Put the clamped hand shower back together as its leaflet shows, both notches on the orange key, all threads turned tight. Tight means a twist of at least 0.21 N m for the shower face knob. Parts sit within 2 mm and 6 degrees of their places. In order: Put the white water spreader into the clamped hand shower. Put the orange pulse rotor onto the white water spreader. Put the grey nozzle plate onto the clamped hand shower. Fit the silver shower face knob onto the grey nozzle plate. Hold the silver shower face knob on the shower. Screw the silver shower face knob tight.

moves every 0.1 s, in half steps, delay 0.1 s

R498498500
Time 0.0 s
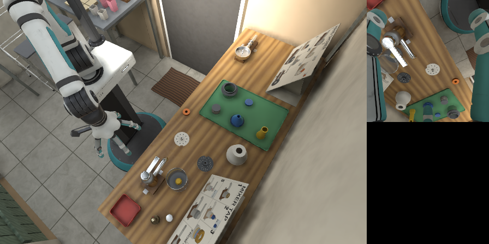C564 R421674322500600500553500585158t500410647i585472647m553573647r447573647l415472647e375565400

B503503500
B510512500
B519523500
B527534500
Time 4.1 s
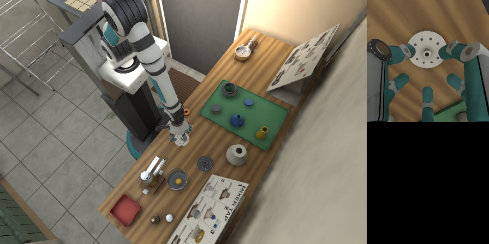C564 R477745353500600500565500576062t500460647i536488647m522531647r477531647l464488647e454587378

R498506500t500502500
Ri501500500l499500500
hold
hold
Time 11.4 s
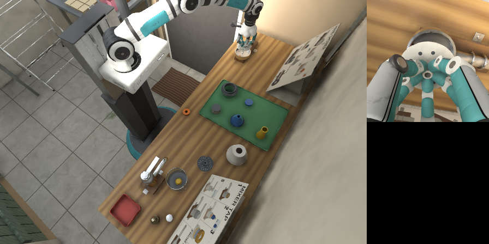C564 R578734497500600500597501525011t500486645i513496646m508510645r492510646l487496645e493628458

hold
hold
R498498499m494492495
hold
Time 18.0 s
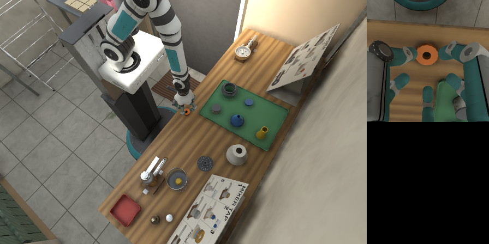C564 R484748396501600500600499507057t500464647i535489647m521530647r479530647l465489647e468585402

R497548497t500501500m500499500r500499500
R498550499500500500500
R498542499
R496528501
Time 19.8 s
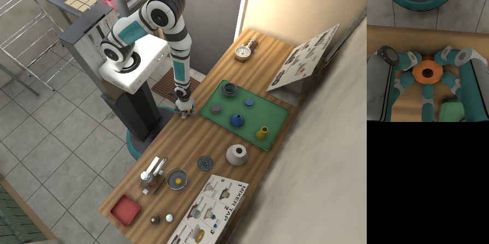C564 R484761395500600500600500507040t500472647i527491647m517523647r483523647l473491647e479597397

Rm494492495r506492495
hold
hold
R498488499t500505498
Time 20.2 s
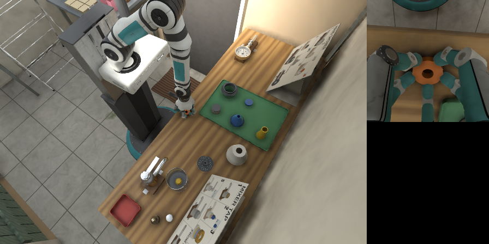C564 R484761395500600500600500507038t500473645i526492646m516522645r484522646l474491646e479597397

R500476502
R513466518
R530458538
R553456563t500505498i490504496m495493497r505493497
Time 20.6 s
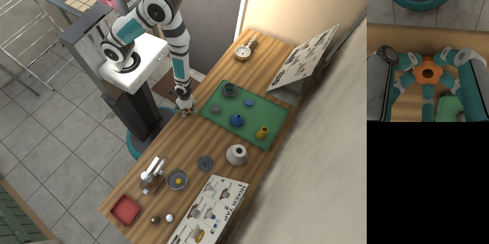C564 R485757397500600500600500507035t500474645i523492645m514520645r485521645l477492645e477593400

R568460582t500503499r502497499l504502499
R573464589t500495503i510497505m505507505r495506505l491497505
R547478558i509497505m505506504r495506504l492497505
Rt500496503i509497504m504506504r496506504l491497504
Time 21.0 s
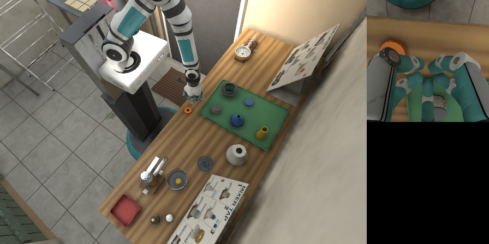C564 R499749413500600499600500507023t500478644i515495642m511515643r489515643l484495642e474587416

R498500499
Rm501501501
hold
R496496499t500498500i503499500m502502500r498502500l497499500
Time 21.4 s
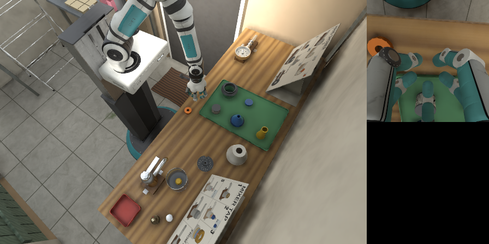C564 R501748415500600500600500507036t500474647i524492646m515521647r485521647l476492646e474587418

R492490492500502500500t500494500i506498500m504505500r496505500l494498500
R483480481500508500500t500491500i509497500m505508500r494508500l491497500
R472468468500516500500t500490500i510497500m506508500r494508500l490497500
R460462454500522500500
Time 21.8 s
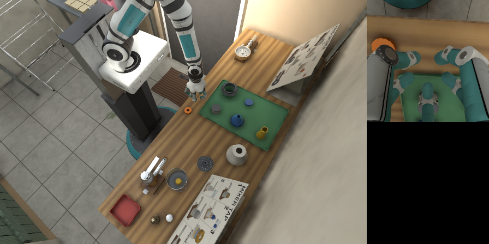C564 R500746414500600500600500505046t500469647i529490646m518525647r482525647l471490646e472585416

R449472443500528500500
R448490441500528500500
R459512450500524500500
R471528466500516500500
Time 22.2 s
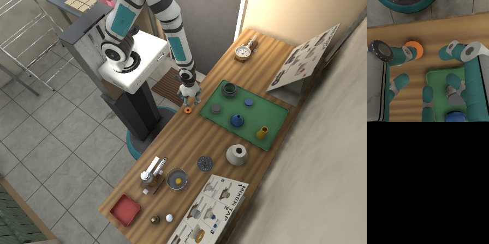C564 R490741403500600500599500486059t500462647i536488646m522530647r478530647l464488646e464580409

R484528483500508500500
R492518494498504500500
R496508499
R496502501500500500500
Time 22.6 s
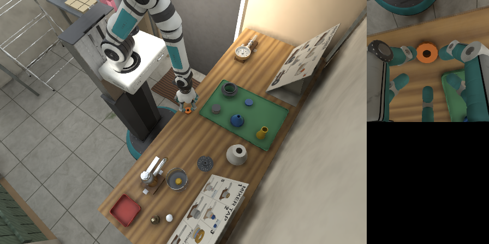C564 R487746398500600500597500478060t500462647i536488646m522530647r478530647l464488646e467584404

hold
R498498499
hold
hold
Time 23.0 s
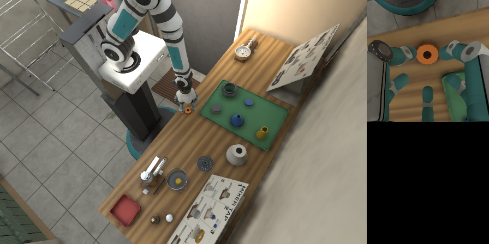C564 R486747398500600500597500478060t500462647i536488646m522530647r478530647l464488646e468584404

R498508499t500501500m499499500r501499500
R498520499t500503500i497501500m498498500r502498500l503501500
R497538497t500504499i496501499m497496499r503496499l504501499
R497550497t500501500i500500501m499499500r501499500l500500501
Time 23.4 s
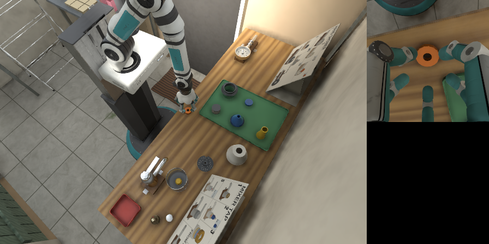C564 R486750398500600500597500478056t500464647i535489646m521529647r479529647l465488646e470586404

R498550499t500501500i499500500m499499500r501499500l501500500
R498542500t500505499i494502498m496495498r504495498l506502498
R496528501t500501500i499500500m500501500r499500500l501501500
R496516499m501501501
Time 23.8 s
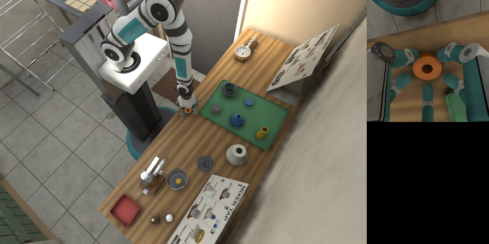C564 R486760398500600500597500478048t500467646i531490645m519526646r482526646l468490645e479595400

Rt500497501r498503501
hold
R498498500
hold
hold
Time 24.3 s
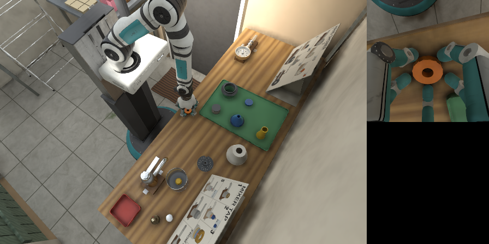C564 R486762398500600500597500478054t500465647i533489646m520528647r480528646l467490646e480597400

Rt500502500i499501500m498498499r500499500l501500500
Rt500505500i496502500m496495499r502496500l505501500
Rt500505500
Rt500505500i496501500m497496500r503497500l505501500
Rt500505500i495501500m498497500r503497500l505501500
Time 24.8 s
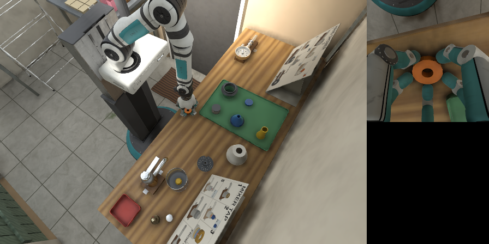C564 R486762398500600500597500478045t500470647i530491646m517524646r481525646l471490646e480597400

Rm498497500r503497500l504501500
Rt500502499i498501499m499498499r501498499l502501499
Rt500505497i495502497m495494497r504495497l506502497
Rt500508496i491503495m493490494r506491495l511504495
Ri491503496
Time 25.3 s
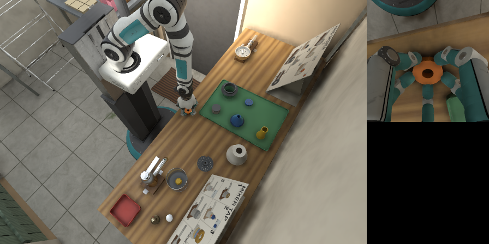C564 R486761398500600500597500478040t500472647i526491646m516523646r483523646l473491646e480597400

hold
Rr506492496
Ri493503497
R498496499m493492496
R498488499
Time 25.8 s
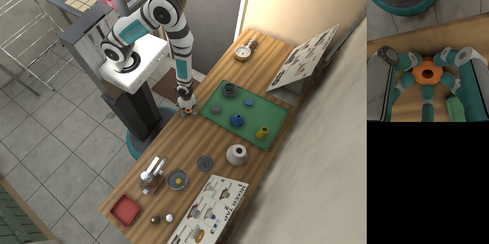C564 R486761398500600500597500478039t500473646i525492645m516522646r484523646l474492646e480597400

R500478502
R513466518
R529456536
R548456560
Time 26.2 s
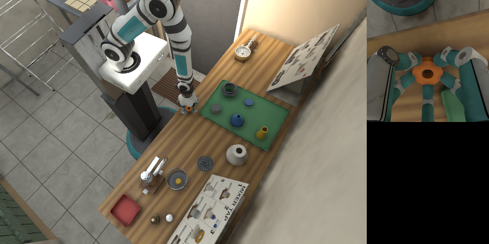C564 R489756400500600500597500478039t500473646i525492645m516522646r484523646l474492646e478593402

R565460579
R576464591
R577466594
R577468594
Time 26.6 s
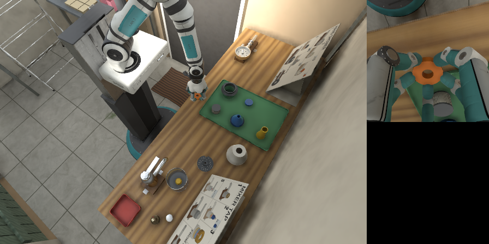C564 R503748417500600499597500478039t500473646i525492645m516522646r484523646l474492646e475588417

R577468594
R579472594
R581476593
R584480591t500508497i493502498m492492495l510502495
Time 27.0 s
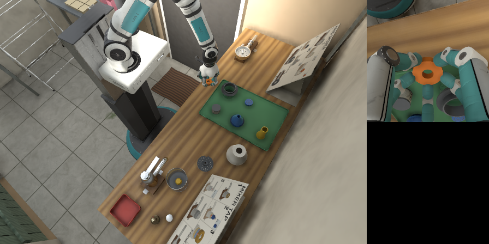C564 R521742438500600499597500477039t500473646i525492645m516522646r484523646l474492646e475588430

R584482591
R584484591
R584484591
R582484591
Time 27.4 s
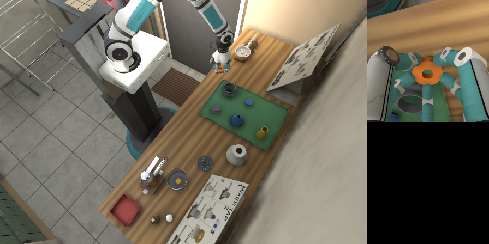C564 R540738458500600499597500478039t500473646i525492646m516522646r484523646l474491646e479594440

R584484591
R584486591
R584488591
R580490590
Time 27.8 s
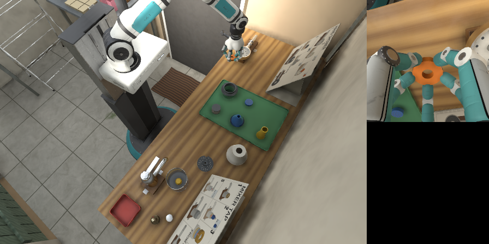C564 R559736477499600500597500478039t500473646i525492646m516522646r484522646l474491645e485605448

R576492584
R565498571
R551502556
R531504536
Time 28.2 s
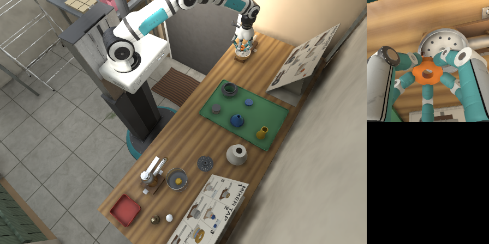C564 R575735494499600499597501478039t500473646i525492646m516522646r484522646l474491645e491623456

R517506519
R506504507
hold
hold
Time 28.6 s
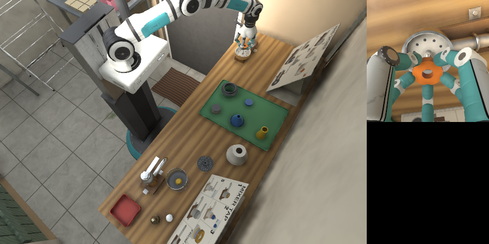C564 R578737498500600500597500478039t500473646i525492646m516522646r484522646l474491645e494632459

hold
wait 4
R496502499
R496506499t500508496m493491495r507493496l510504496
R496512499
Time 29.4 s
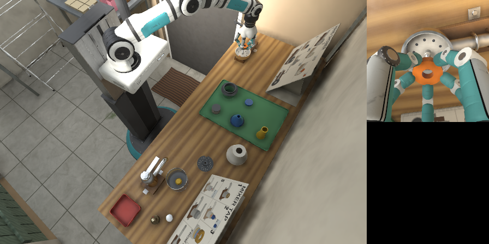C564 R578737498500600500597500478039t500473646i525492646m516522646r484522646l474491645e493632459

R498514499
R498518499
R498520499
R496520499
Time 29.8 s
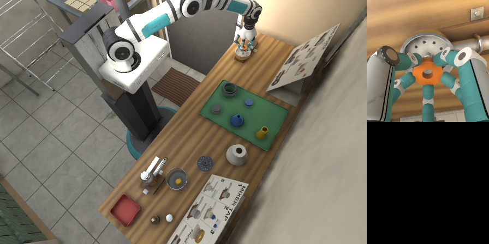C564 R579741498500600500597500478039t500473646i525492646m516522646r484523646l474492646e494634459

R496518499
R496518499
R496518499m492491495r506492496l510502496
R498518500
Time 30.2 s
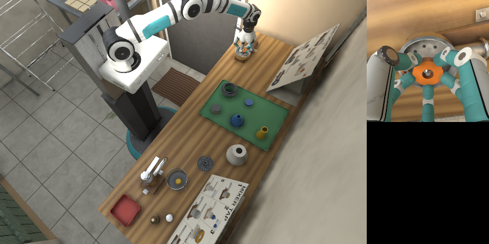C564 R578745498500600500597500478039t500473646i525492646m516522646r484523646l474492646e495638459

R498516499
R496514499
R498508499
hold
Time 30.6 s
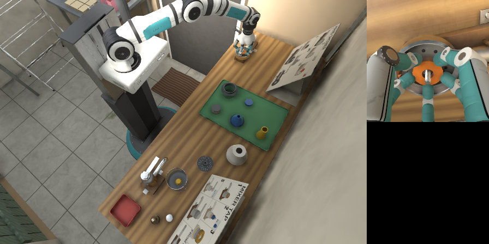C564 R579749498500600500597500478039t500473646i525492646m516522646r484523646l474492646e495641459

hold
Rt500506498i495502498m494493496r504494497l507502497
R495500497500498500500t500502499i498501499m498498499r502498499l502501499
Rt500499500i501500500m500501500r500501500l499500500
